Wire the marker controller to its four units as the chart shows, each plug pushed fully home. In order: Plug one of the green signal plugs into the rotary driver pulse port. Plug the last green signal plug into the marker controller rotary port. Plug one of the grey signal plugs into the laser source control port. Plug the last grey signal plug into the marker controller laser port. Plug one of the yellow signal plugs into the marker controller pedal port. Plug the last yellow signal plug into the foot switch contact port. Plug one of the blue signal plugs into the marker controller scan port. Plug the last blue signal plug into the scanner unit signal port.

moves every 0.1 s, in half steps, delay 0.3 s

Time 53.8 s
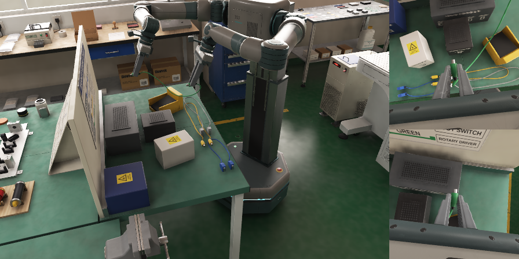C535 R417671624459591490476500597016e425613714 L491670590459591490476500597016e572612532

R527614494e503558481 L482610511
R527616494e504556480 L482614511
R527616494 L482616511
R527618494 L482616511
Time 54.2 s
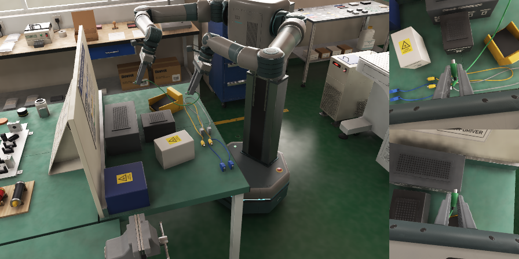C535 R420684624459591490476500597016e425620713 L488684591460591490475500597016e569621533

R526618491 L482616511
R519612493 L484610510
R512602495 L486602509e493568523
R504582495 L489580509e493552520
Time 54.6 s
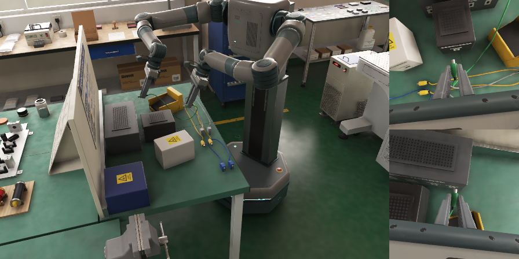C535 R423704622459591490476500597016e426630709 L484704593460591490475500597016e567634536

R500560497 L492560506e494536516
R498532499 L496534505
hold
hold
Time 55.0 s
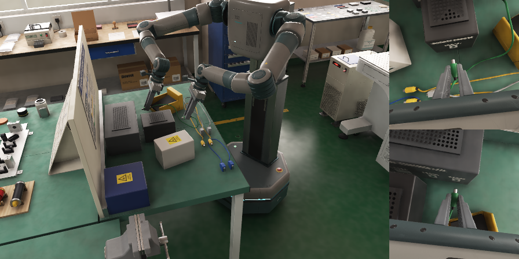C535 R425722621459591490476500597016e428641707 L481721595460591490476500597016e565646540

hold
hold
hold
hold
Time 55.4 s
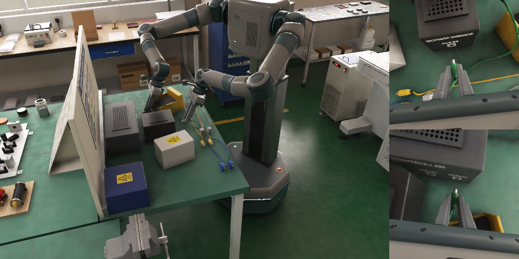C535 R425727621459591490476500597016e428643707 L481726595459591490476500597016e565649541

R503498497 L501498498
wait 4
R487502497 L487502497
R474506493 L471508493
R464508493 L457512492
